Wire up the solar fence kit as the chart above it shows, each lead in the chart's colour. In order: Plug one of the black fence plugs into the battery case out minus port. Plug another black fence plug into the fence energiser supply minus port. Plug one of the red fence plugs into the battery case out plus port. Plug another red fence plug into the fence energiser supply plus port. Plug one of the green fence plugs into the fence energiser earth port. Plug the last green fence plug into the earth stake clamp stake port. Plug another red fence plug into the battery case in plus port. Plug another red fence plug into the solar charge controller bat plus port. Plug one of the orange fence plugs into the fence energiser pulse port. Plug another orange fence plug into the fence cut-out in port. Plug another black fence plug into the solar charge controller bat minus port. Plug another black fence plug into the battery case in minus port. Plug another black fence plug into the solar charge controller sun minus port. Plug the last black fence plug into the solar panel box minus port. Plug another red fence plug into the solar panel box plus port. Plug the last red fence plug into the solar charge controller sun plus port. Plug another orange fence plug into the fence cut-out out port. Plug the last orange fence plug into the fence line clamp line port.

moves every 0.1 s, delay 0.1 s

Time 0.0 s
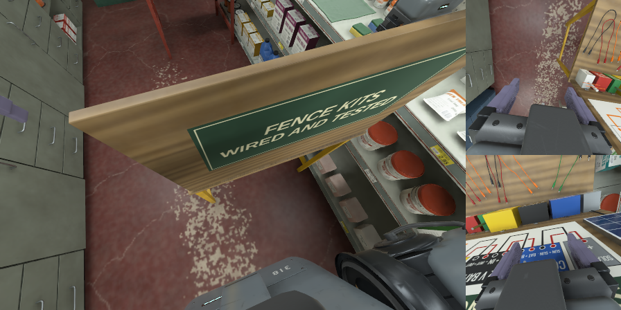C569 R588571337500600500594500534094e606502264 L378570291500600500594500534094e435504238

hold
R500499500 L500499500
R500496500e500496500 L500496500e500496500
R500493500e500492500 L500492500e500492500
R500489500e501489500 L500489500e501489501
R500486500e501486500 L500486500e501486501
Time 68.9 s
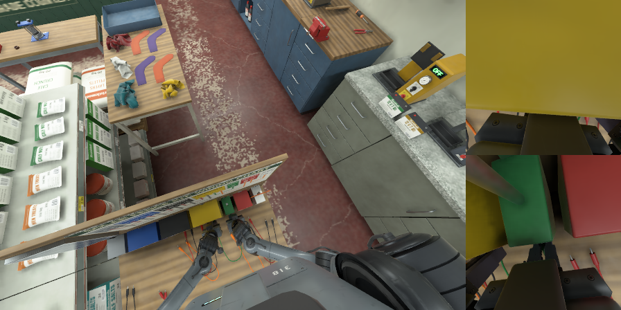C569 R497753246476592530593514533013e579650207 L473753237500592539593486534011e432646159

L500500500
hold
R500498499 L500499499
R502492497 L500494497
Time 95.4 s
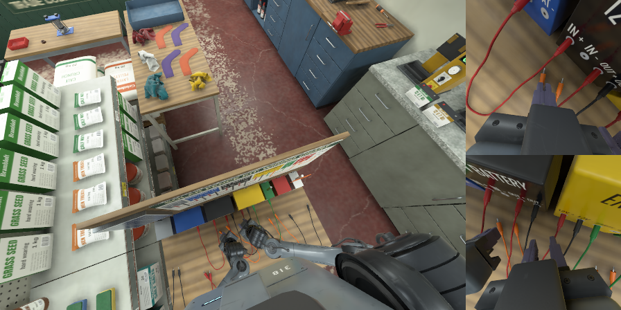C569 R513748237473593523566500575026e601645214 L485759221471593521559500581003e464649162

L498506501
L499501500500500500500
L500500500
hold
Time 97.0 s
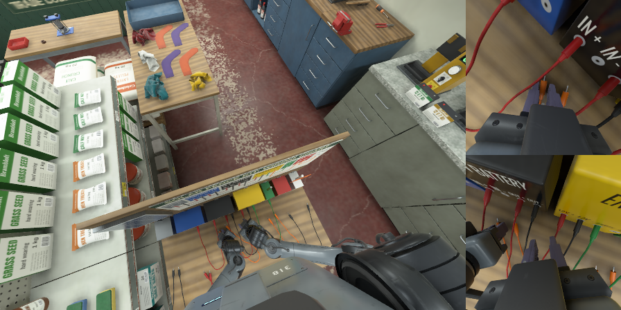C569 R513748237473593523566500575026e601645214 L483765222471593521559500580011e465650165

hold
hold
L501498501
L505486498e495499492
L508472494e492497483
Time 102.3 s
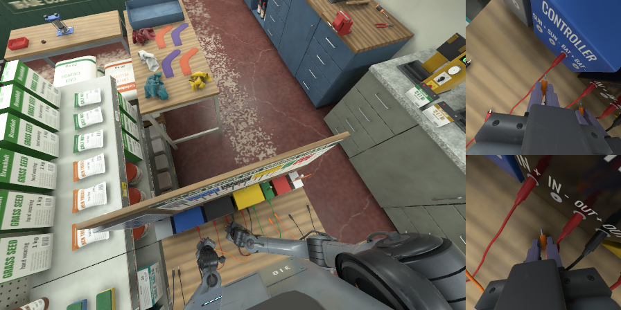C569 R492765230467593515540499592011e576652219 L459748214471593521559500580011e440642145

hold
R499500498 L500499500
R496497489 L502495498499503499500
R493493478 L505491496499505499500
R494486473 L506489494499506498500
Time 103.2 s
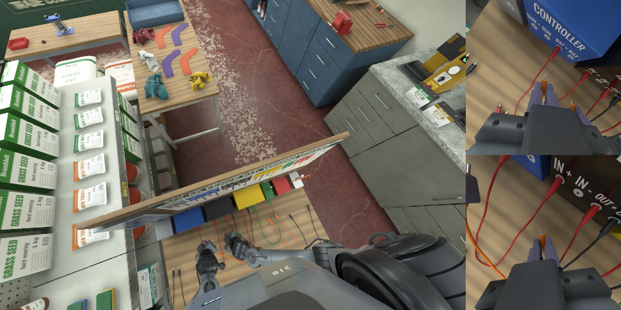C569 R493750218468594515541499591011e586650213 L463739210479595522572500570011e434638140

R515473497498514497500 L508484493497510498500
R513477498498516496500 L508484492497509498500
R514479499498517496500e505497491 L508484493498509498500e487494497
R514479498498517497500e504497492 L509484493497509498500e487495499
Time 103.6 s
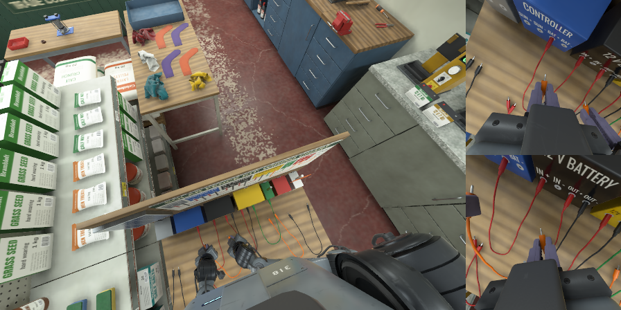C569 R500739217477595518561500579011e591648208 L467732206485597521581500558011e428635138

R514479498498517497500 L508484493497509498500
R514479497497517497500 L508484493497509498500
R513479497497516497500 L508484492497509499500
R513479498497516497500 L508484493497509499500
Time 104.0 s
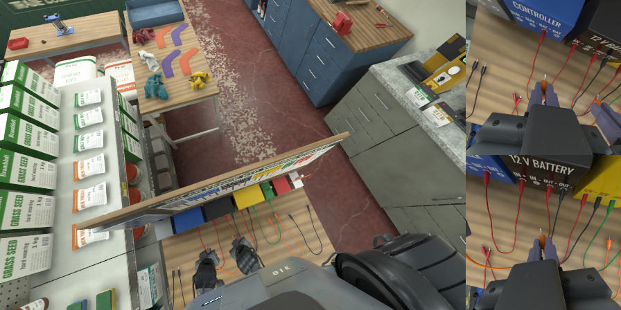C569 R505730216484597519578500563011e593646203 L470726204490598518588500548011e424633137

R513479497497517497500 L508486493498508499500
R513480497496516497500 L506488494498507499500
R513481497496515498500 L505490495498506499500
R509486499498511499500e496496484 L504493497498504499500
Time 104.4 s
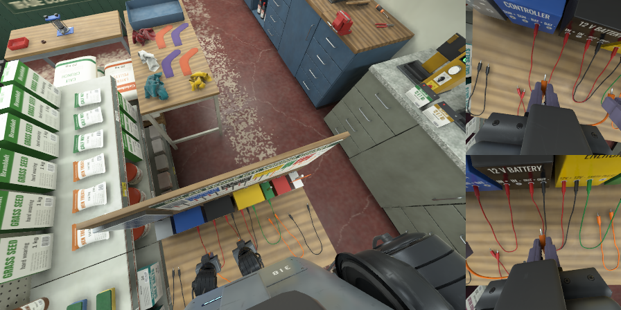C569 R511721214492598516591500542011e592645199 L473719201494599516593500537011e422632137

R506492498499507499500e495495483 L503495498499503500500
R503496499e496497491 L501497499
hold
R500500501500500500500
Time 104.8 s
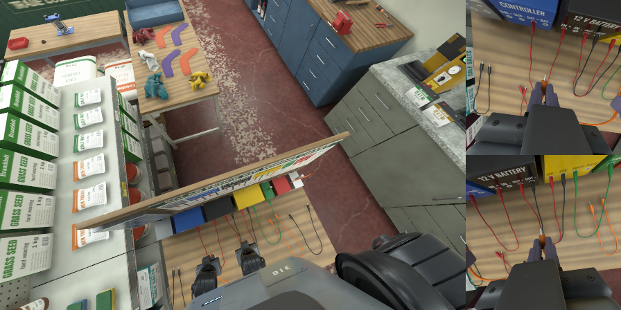C569 R514717214495599515594500533011e591643194 L474717200495599515594500533011e422632137

hold
hold
hold
B500494500
B500483500
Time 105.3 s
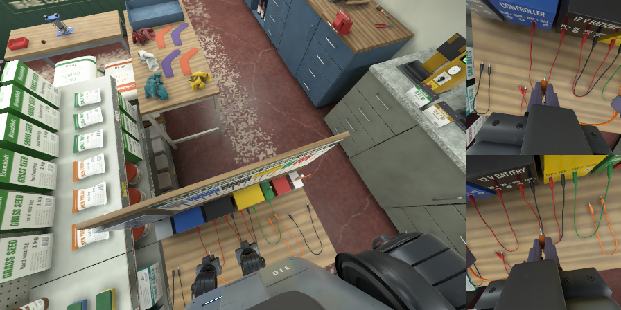C569 R513717214495599515594500533011e591643194 L474717200494599515594500533011e422632137

B500472500
B500461500
R500500500 L501500500 B500452500
B500445501
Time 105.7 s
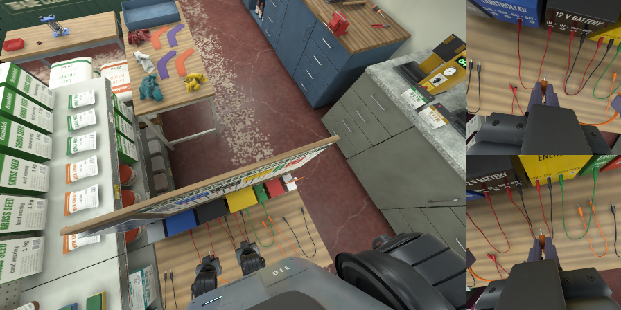C569 R514717214495599515594500533011e591643194 L474717200495599515594500533011e422632137

B500440501
B500437500
B500436500
B500438501
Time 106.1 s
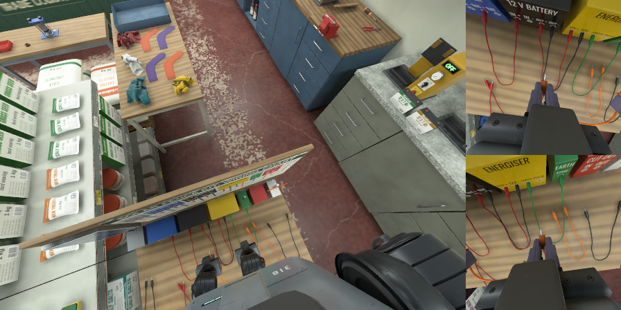C569 R514717214495599515594500533011e591643194 L474717200495599515594500533011e422632137

B500443501
B500449500
B500456500
B500465500
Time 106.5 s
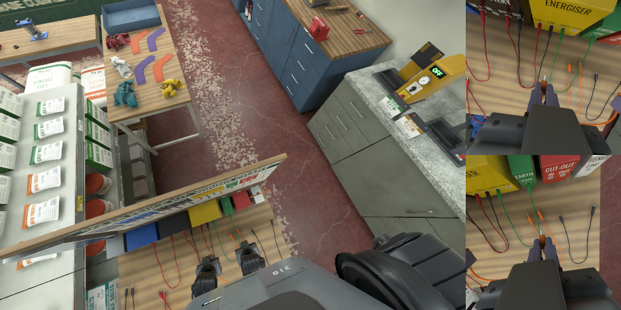C569 R514717214495599515594500533011e591643194 L474717200495599515594500533011e422632137

B500476500
B500488500
hold
hold
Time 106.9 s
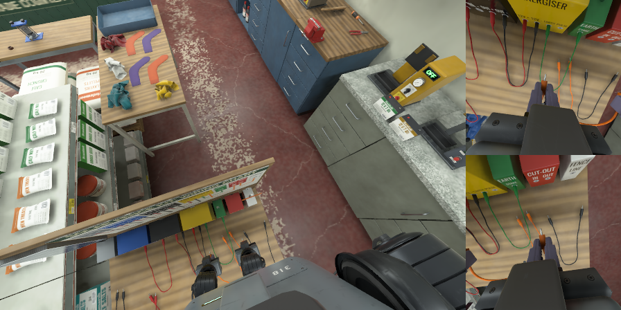C569 R514717214495599515594500533011e591643194 L474717200495599515594500533011e422632137

hold
hold
hold
hold
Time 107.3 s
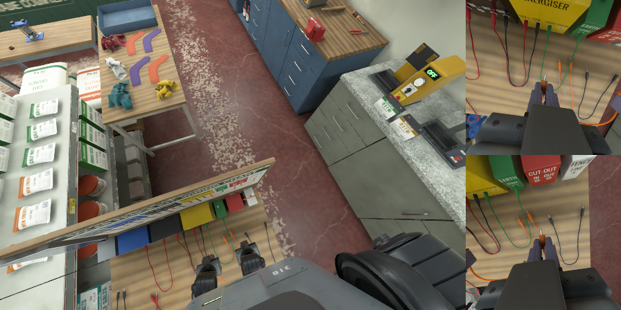C569 R514717214495599515594500533011e591643194 L474717200495599515594500533011e422632137

R498511507502500501500e500497494 L500511508502500501500
R496524514504500501500e501497494 L501524516504500501500
R495533519506500502500 L502533522506500501500
R494539524507500503500 L501537525507500502500
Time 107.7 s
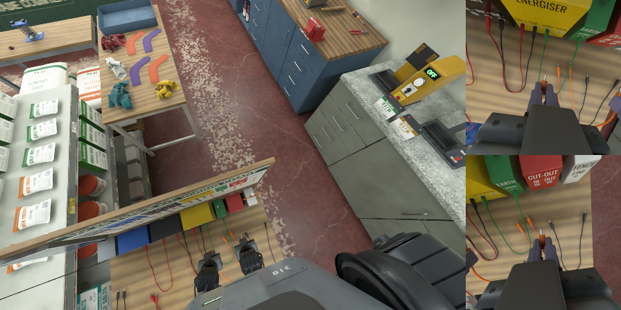C569 R511729221493597522594499533011e590643193 L475729207492597522594500533011e425635140

R494541525507500503500 L502539527507500502500
R494540525506499503500 L502539527506500502500
R492537526506499503500 L500537527506500502500
R492532527505500502500 L498532529506500501500
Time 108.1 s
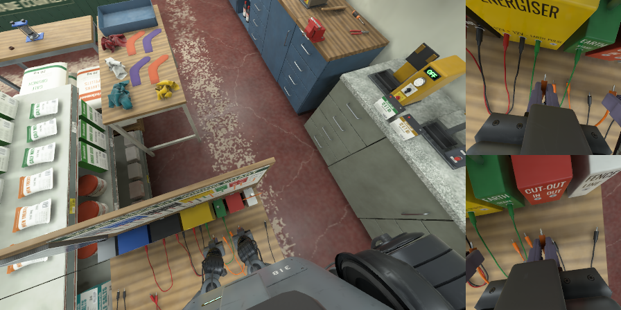C569 R509745231490595531594499534011e585646198 L475744218489595530594500534011e434642148

R492524526503500501500 L495524528504500501500
R492516525502500501500 L494516525
R494508519 L495508519e500506514
R496504512 L496504513
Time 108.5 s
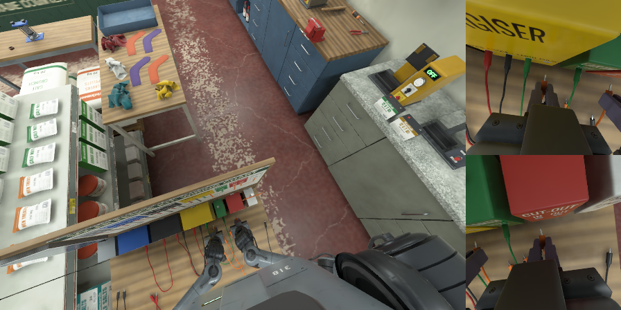C569 R506752241488593534594499533011e579649203 L473752229488593534594500534011e437646156

R497502507 L497502507
R499501504 L499501504
hold
R500500501 L499500501
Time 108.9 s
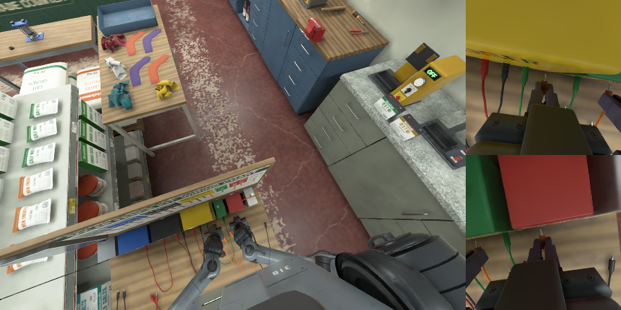C569 R505753243488593534594500533011e578650205 L472753231488593533594500534011e437647157

hold
hold
hold
R499500501 L499500502501501500500
R499500502 L497500504501501501500
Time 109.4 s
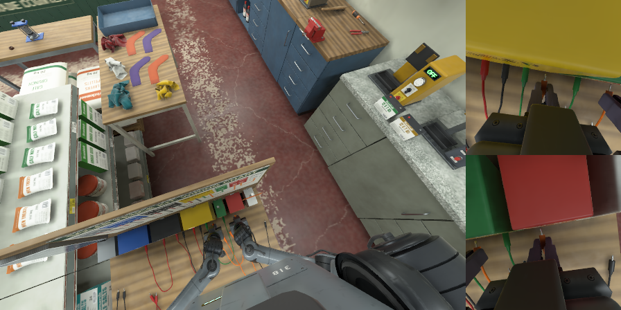C569 R505753244488593534594500533011e578650205 L472753232489593534594499533011e437647157

R498500505500500501500 L496500506
R498500507 L498500507
R497499509501500500500 L497499509501500500500
R496499511 L495498511
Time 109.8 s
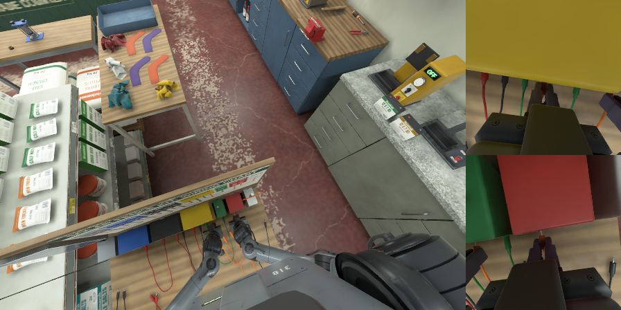C569 R504753245488593533594500534011e578650206 L471753234488593534594500533011e437647159

R495498514502501501500 L494498514502499501500
R495498515503501502500 L494498515503499501500
R494497518504501502500 L492497518504499501500
R493497522 L491497521504499501500
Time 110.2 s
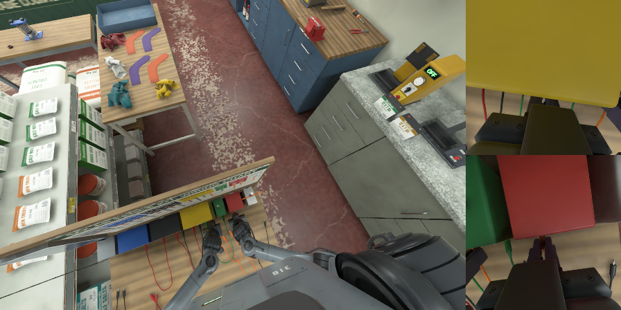C569 R503753247488593534594500533011e577650207 L470753236488593535594500533011e436647160

R492496525505501502500 L490496524505499502500
R493496524 L489496524
R492496524 L489496525
R493496523e499502507 L490496523
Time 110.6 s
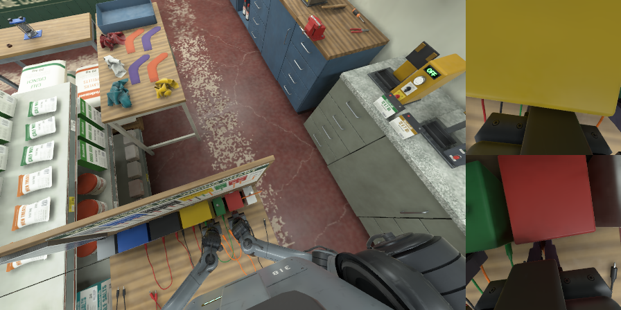C569 R503753248488593534594500533011e576650208 L470753237488593535594500533011e436648161

R495497516503501501500 L493497516503499501500
R497499508501500501500 L496498508501500500500
R499500501500500500500 L499500502500500500500
R501500496499500499500 L502500496500500500500
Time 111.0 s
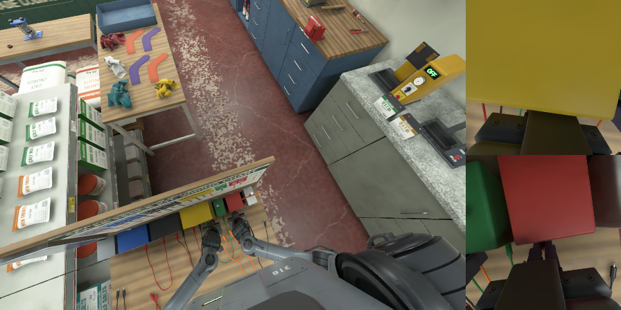C569 R503753248488593534594500533011e577650207 L470753236488593534594500533011e437648159

R501501495 L502501496
hold
L502500496
hold
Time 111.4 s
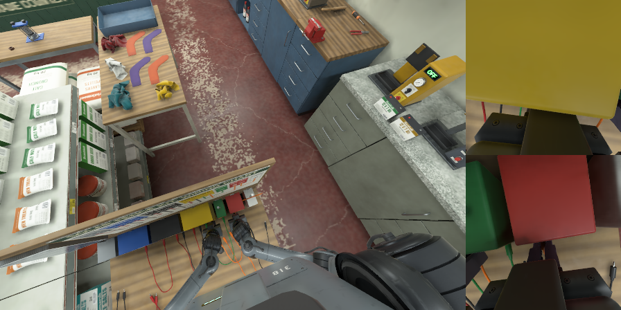C569 R503753247488593534594500533011e577650207 L470753236488593535594500533011e437648159

hold
R501500497499500500515 L501500497499500500515
R500500499500500500500 L501500499500500500500
R500500500 L500500500
hold
